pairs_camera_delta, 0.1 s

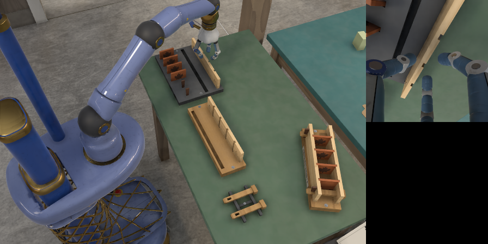R 107 -298 1518, 1 60 80, 95 -27 18, 38, tips 0 -27 146, 23 14 147, -24 14 147. Base. Camera 1153, -1 -59 -81

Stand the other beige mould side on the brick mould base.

position x=-2 y=-5 z=+14 rotation rx=+0.0 ry=-1.5 rz=-2.1 grip=+1 index index_x=+0 index_y=+0 index_z=+0 middle middle_x=+0 middle_y=+0 middle_z=+0 | base forward=+0 left=+0 turn_left=+0.0
